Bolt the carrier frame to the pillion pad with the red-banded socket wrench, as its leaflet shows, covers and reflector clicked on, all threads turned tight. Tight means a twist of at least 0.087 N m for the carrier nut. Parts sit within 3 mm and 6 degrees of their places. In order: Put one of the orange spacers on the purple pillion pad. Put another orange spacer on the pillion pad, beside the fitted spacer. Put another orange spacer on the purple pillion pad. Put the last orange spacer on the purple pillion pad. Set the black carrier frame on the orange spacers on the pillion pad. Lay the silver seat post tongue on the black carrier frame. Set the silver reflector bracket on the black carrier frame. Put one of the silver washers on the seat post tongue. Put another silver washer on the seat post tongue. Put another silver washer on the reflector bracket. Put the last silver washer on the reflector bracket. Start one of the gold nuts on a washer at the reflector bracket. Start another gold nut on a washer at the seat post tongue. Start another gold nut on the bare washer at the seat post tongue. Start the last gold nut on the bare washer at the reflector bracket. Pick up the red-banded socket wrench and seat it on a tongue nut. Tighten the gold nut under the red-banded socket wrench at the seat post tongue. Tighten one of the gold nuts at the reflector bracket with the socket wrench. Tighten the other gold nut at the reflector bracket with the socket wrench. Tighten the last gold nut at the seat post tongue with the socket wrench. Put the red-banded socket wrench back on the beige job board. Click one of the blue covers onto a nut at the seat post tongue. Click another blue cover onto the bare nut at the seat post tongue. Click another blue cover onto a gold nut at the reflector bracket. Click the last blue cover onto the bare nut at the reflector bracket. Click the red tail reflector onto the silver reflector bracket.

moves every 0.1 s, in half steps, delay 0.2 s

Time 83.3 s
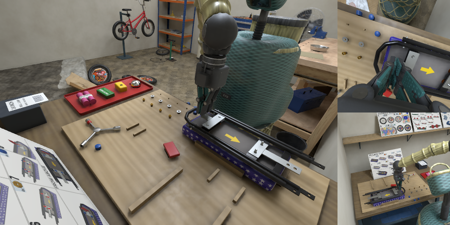C534 R533578373500600501570501429002e527465479

hold
hold
hold
R500496500
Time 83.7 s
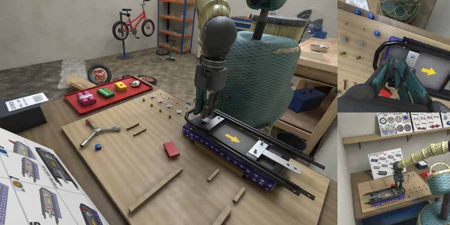C534 R533579373500600501570501429018e526466478

R500482502e495500509
R497466506500500500511e495496520
R485462522e493492535
R470468540e485490550
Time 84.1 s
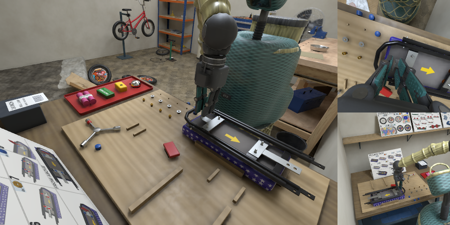C534 R532577373500600501570501429017e526466479

R456488556e476492559
R448508567e469496560
R451526564
R458534555
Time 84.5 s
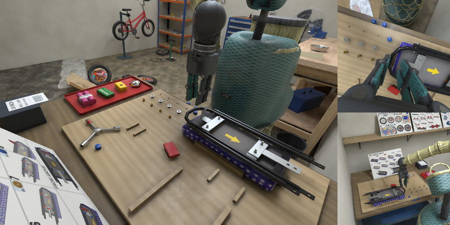C534 R525572383500600500570501429028e523464490

R468542540
R478544529
R485542520500500500500
R490536515e484508500
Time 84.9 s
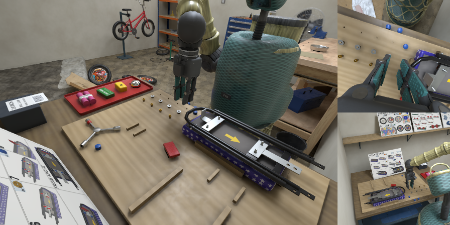C534 R517580394500600500570500429028e517464498

R493526509
R495518507
R499510504
hold
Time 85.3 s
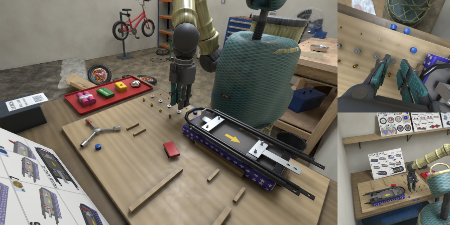C534 R514588397500600500570500429028e514466499

hold
hold
R500512498
R500524498
R502526498
